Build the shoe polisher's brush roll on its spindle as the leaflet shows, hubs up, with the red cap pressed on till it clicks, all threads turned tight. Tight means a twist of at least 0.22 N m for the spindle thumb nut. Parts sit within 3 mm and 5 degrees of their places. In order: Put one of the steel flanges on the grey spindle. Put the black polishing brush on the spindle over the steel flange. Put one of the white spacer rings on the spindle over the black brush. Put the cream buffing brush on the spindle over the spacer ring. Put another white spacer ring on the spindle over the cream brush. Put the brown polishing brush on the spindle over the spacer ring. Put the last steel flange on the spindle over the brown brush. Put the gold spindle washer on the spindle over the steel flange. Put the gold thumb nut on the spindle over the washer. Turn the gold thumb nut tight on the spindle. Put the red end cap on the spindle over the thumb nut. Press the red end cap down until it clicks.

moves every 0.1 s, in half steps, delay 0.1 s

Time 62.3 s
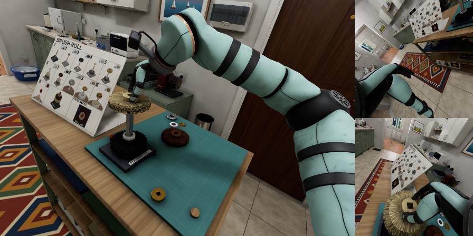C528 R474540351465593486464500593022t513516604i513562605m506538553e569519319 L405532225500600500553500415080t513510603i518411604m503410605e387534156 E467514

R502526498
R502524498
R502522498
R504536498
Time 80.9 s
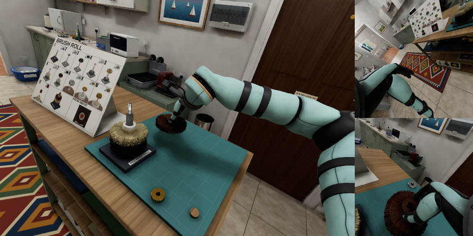C528 R504560370464593510525500597021t513516604i512562605m506536555e584526316 L405532226500600500553500415080t513510603i518411604m503410605e387534156 E467514

R457404468500524500500
R448410466500526500500
R438428463500526500500
R430448459500526498500
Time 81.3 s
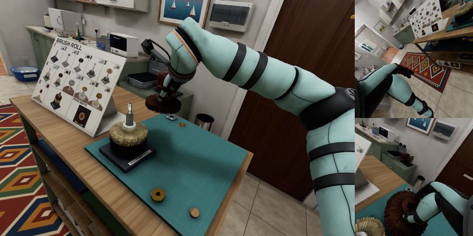C528 R494540363466593516542500591021t513516604i512562605m506537553e570515317 L405532226500600500553500415080t513510603i518411604m503410605e387534156 E467514

R426470455500524498500
R426486455502524500500
R444496466502518500500
R465500478502512500500e452486490
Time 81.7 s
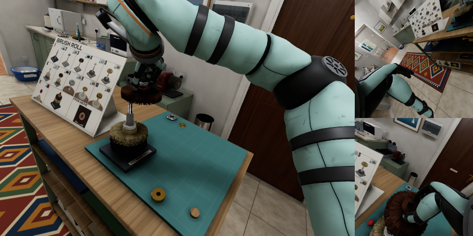C528 R479533354470593522559500581021t513516604i512562605m506537553e551506314 L405532226500600500553500415080t513510603i518411604m503410605e387534156 E467514

R487502489e476492493
R500498496
hold
hold
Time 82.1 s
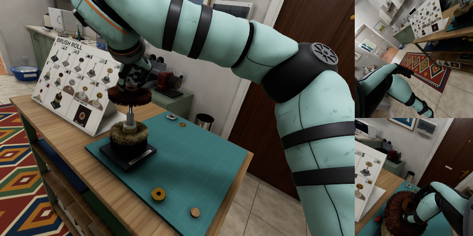C528 R474533350472593524563499577021t513516604i512562605m506537553e545504312 L405532225500600500553500415080t513510603i518411604m503410605e387534156 E467514

hold
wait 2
R506496500
hold
Rt501519495
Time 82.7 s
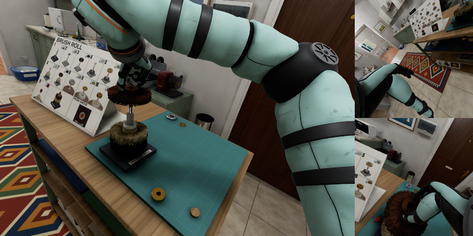C528 R474533351471593524563499578021t513516604i512562605m506537553e545504312 L405532225500600500553500415080t513510603i518411604m503410605e387534156 E467514

hold
hold
R502510498500502500500
R502522498500504500500
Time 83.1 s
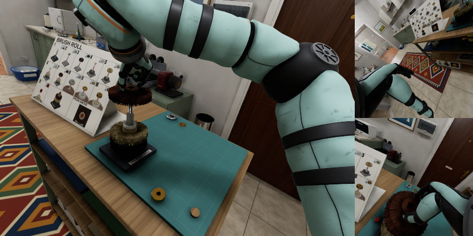C528 R474533351471593524563499578021t512516604i512562605m506537553e545504312 L405532225500600500553500415080t513510603i518411604m503410605e387534156 E467514

R502532500
R502538500
R504534500
R504528498
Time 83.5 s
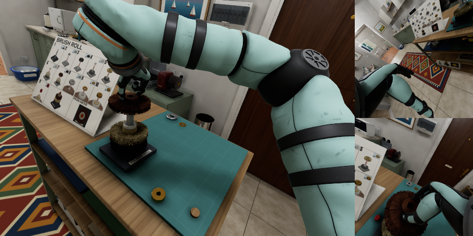C528 R474540351472593525565499576021t512516604i512562605m506537553e545507314 L405532225500600500553500415080t513510603i518411604m503410605e387534156 E467514

R504522498
R504520498
R502526498
R502534500
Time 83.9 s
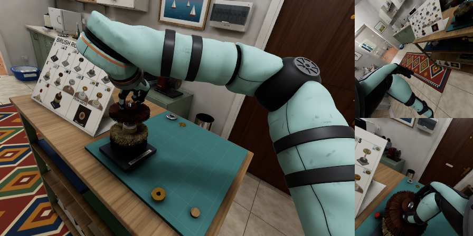C528 R474547351472593525564499576021t512516604i512562605m506537553e546509316 L405532225500600500553500415080t513510603i518411604m503410605e387534156 E467514

R504528500
R504518498
R502508498
hold
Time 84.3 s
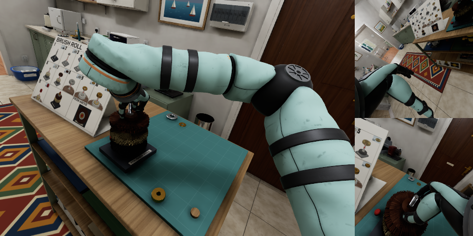C528 R474553351472593525564499576021t512516604i512562605m506537553e546512318 L405532225500600500553500415080t513510603i518411604m503410605e387534156 E467514

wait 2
Rt500510498i501490498
Rt500501500i500500501
Rt500499500i500501500
Rt500498500i500501500
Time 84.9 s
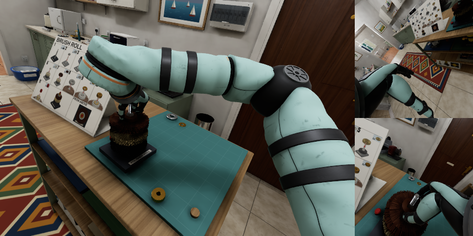C528 R474554351472593525564499576022t512516604i512563605m506537553e546513318 L405532225500600500553500415080t513510603i518411604m503410605e387534156 E467514

Rt500498500i500501499
Rt500497500i500502500
Rt500493500i500507500m500499503
Rt500492500i500505500m500500505
Rt501493500i501503500m500500505
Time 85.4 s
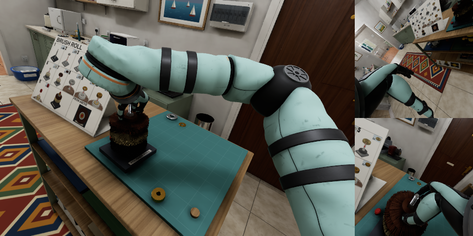C528 R474554351472593525564499576028t512512604i512567605m506537554e545513318 L405532225500600500553500415080t513510603i518411604m503410605e387534156 E467514

Rt501495500m500500505
R506490498t501498500m499500504
R510476496t500501500m499500503
R522468495t500503500
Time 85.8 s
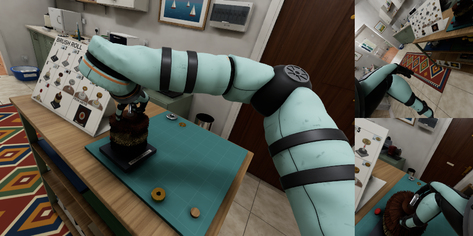C528 R474553351472593525565499576036t513505604i513570605m506537560e546512318 L405532225500600500553500415080t513510603i518411604m503410605e387534156 E467514

R538470498500498500500m500500501
R556478509
R575488527500496500500
R584498548500494500500
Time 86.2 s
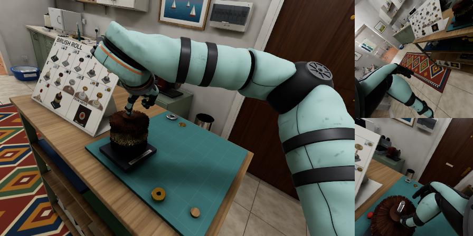C528 R482547351472593524564499577034t513507604i513570605m505537562e554510317 L405532225500600500553500415080t513510603i518411604m503410605e387534156 E467514

R581508566500494500500
R570516579500494500500
R556522590500494500500
R544526594500494500500
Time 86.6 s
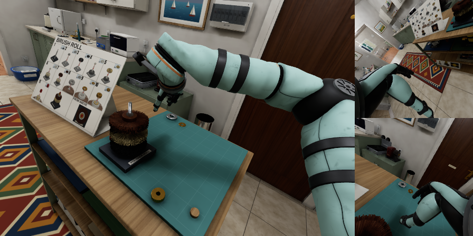C528 R497549366470593523560500580034t513508604i513570605m505537562e568515317 L405532225500600500553500415080t513510603i518411604m503410605e387534156 E467514

R536530596500494500500
R530536597502492500500
R526542597502492502500
R522546595502492502500
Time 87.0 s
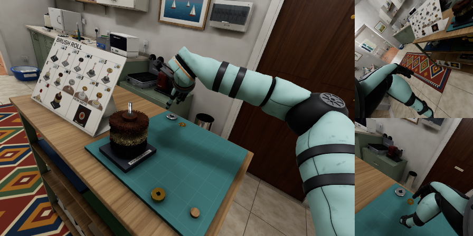C528 R505557388470593520556500583034t513508604i513570605m505537562e570522320 L405532225500600500553500415080t513510603i518411604m503410605e387534156 E467514

R522550593502492500500
R522552583504492500500
R519556571504492502500
R514550551502494502500
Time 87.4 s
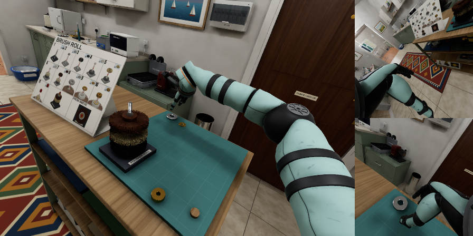C528 R509568408468593518550501586034t513508604i513570605m505537562e563531324 L405532225500600500553500415080t513510603i518411604m503410605e387534156 E467514

R505540532
R501524514502498500500
R498510502
hold
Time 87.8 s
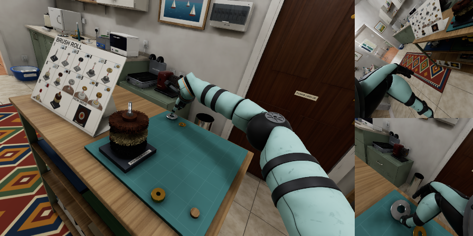C528 R511577416467593517548501588034t513508604i513570605m505537562e557538326 L405532225500600500553500415080t513510603i518411604m503410605e387534155 E467514

hold
hold
hold
hold
R498496496
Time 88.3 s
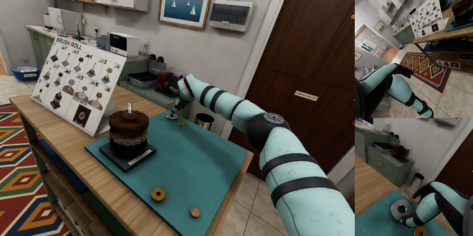C528 R510578417467593517547500588034t513508604i513570605m505537562e557538326 L405532225500600500553500415080t513510603i518411604m503410605e387534156 E467514

hold
hold
hold
R500504498t500495500i500506500
R496512500t500493500i500508500
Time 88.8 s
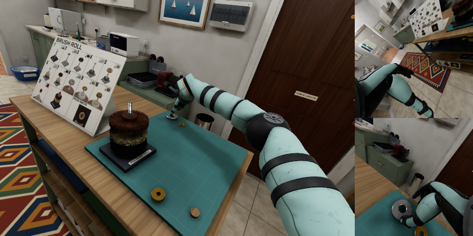C528 R510578417467593517547500588034t513508604i513570605m505537562e557538326 L405532225500600500553500415080t513510603i518411604m503410605e387534156 E467514

R494516502
R496516502
R496516500
R494518500
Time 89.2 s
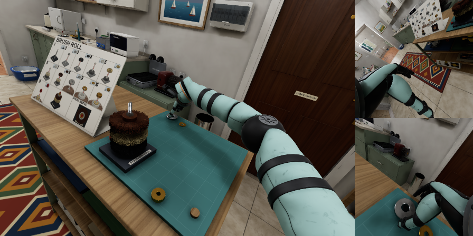C528 R509581417467593517547500588044t513501604i513578605m505537562e555540327 L405532225500600500553500415080t513510603i518411604m503410605e387534156 E467514

R494516500
R496512500
hold
hold
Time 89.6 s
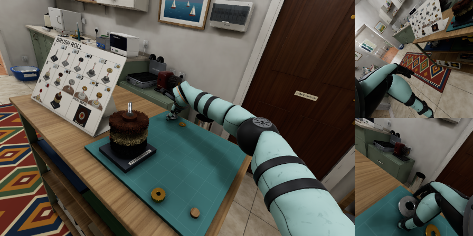C528 R507586418467593517547500588045t513500604i513578605m505537562e553543327 L405532225500600500553500415080t513510603i518411604m503410605e387534156 E467514

R502498498
hold
Rt500504500i500497500
Rt500506500i500495500
hold
Rt500506500i500495500
Rt499505500i500495500
Rt499505500i500495500
Ri500495500
Rt500504500i500499500
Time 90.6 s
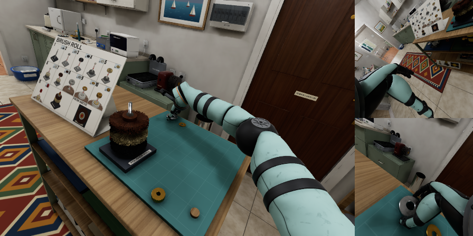C528 R507586418467593517547500588035t513507604i513572605m505537562e553543327 L405532225500600500553500415080t513510603i518411604m503410605e387534156 E467514

Rt500505500
hold
Rt500505500
R502498498t499507500i500492500
Rt500514499i501485499m500500497
Rt500520497i501479497
R502496496
R498486492t501521497i502480497m500500497
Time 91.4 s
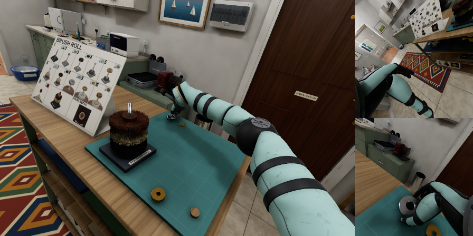C528 R507586418467593517547500588031t513510604i513570605m505537560e553543327 L405532225500600500553500415080t513510603i518411604m503410605e387534156 E467514

R493472484
R482458463m500500497
R471448443
R463442434i501480497m500500498
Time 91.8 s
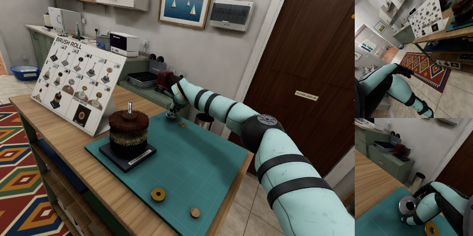C529 R505581414467593518547500588030t513511605i513570605m505537557e556539326 L406531225500600500553500415080t513510603i518411604m503410605e387533155 E467514

R459440430
R457436430m500500498
R459432430
R459430432
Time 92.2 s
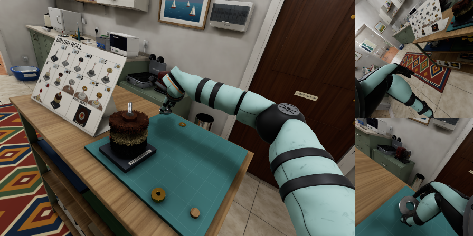C528 R497569400467593518547500588030t513511605i513570605m505537555e560530324 L405532225500600500553500415080t513510603i518411604m503410605e387534156 E467514

R459428432m500501499
R459428434
R461428434
R461432430500500500500
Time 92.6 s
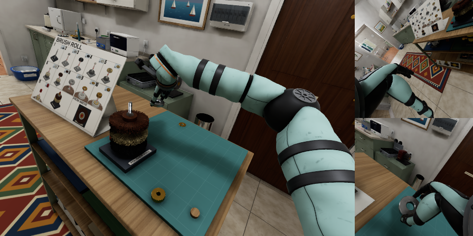C528 R488554385467593518547500588031t513511605i513570605m505538553e559521321 L405532225500600500553500415080t513510603i518411604m503410605e387534156 E467514

R461436426e473468489
R460444422
R462452416
R466468415
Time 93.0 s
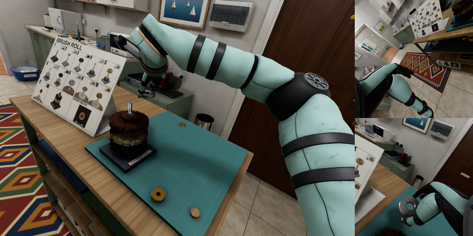C528 R480542369467593518547499588031t513511605i513570605m505538553e555513318 L405532226500600500553500415080t513510603i518411604m503410605e387534156 E467514

R470482421
R479494441
R488498460
R497498480
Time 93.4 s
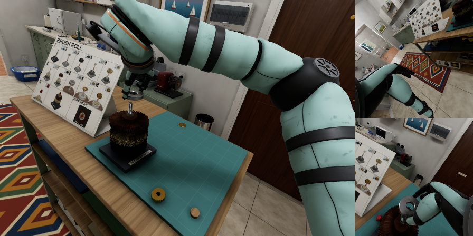C528 R475538353467593519548499588031t513511605i513570605m505538553e552508315 L405532226500600500553500415080t513510603i518411604m503410605e387534156 E467514

R502498494
hold
R502496498
hold
hold
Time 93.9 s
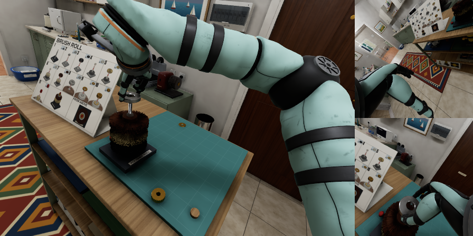C528 R474539351467593518547500588031t513511605i513570605m505538553e551507315 L405532226500600500553500415080t513510603i518411604m503410605e387534156 E467514

hold
R504496500
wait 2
R504496498
hold
R504502498t503520496
R502512498
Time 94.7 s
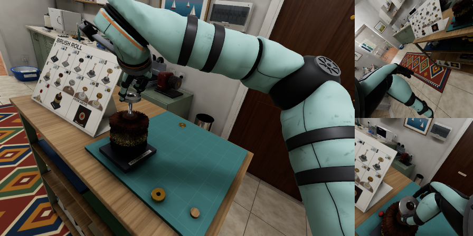C528 R474538351467593518547500588031t513511605i513570605m505538553e551507315 L405532226500600500553500415080t513510603i518411604m503410605e387534156 E467514

R502524500
R502532500
R502534498
R504532498
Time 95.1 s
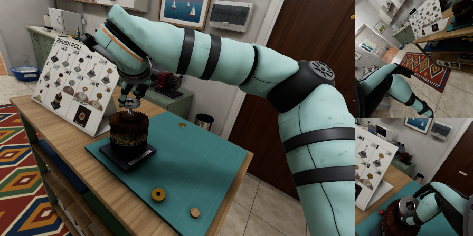C528 R474544351467593518547500588030t514511604i513570605m505538553e552510316 L405532226500600500553500415080t513510603i518411604m503410605e387534156 E467514

R504526498
R504520498
R502512498
hold
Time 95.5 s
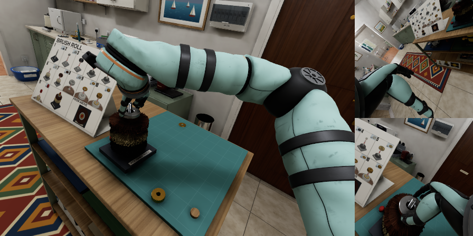C528 R474551351467593518547500588030t514511604i513570605m505538553e552512318 L405532226500600500553500415080t513510603i518411604m503410605e387534156 E467514

hold
Rt500518497i501482497
Rt501515498i501485499
Rt500504502i501497502m500499502
Rt499491502i500511501m500500505
Rt499480499i500516499m500500505
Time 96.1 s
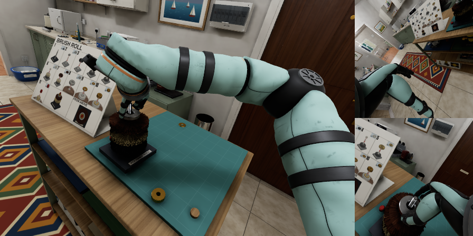C528 R474551351467593518547500588031t514511605i513571606m505538553e552513318 L405532226500600500553500415080t513510603i518411604m503410605e387534156 E467514

Rm500500505
Rt500487497i501509497m500500504
Rm500499504
hold
